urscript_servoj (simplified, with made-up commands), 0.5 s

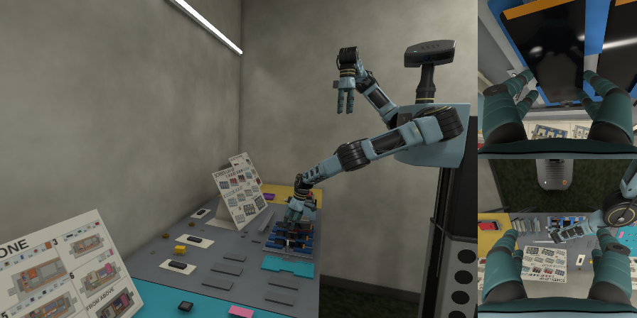R joints 139 10 -95 84 138 -98 -15, 348 29 573, 0 0 -100, 0 100 0, 112, tips 19 -66 131, 19 66 131, -19 66 131, -19 -66 131. L joints 66 4 -107 53 69 -51 -41, 545 10 37, 23 -7 -97, 22 98 -2, 71, tips 18 45 131, 19 -42 131, -19 -39 131, -19 40 131. Torso joints 834. Base. Camera 430 1224 521, 30 -94 -15, -95 -31 2
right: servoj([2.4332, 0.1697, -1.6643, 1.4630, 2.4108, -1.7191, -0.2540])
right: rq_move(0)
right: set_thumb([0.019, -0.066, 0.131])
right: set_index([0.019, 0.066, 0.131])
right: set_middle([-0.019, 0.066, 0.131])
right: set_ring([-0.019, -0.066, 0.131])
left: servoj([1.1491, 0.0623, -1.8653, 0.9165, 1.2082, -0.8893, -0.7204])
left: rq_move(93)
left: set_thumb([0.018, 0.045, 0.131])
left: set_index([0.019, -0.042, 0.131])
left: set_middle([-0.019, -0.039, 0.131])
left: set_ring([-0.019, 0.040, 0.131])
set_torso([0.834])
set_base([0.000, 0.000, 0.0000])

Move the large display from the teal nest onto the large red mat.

right: servoj([2.4342, 0.1702, -1.6631, 1.4644, 2.4116, -1.7194, -0.2524])
left: servoj([1.1547, 0.0726, -1.8638, 0.9360, 1.2070, -0.8941, -0.7143])
left: rq_move(126)
left: set_thumb([0.018, 0.042, 0.131])
left: set_index([0.019, -0.037, 0.131])
left: set_middle([-0.019, -0.038, 0.131])
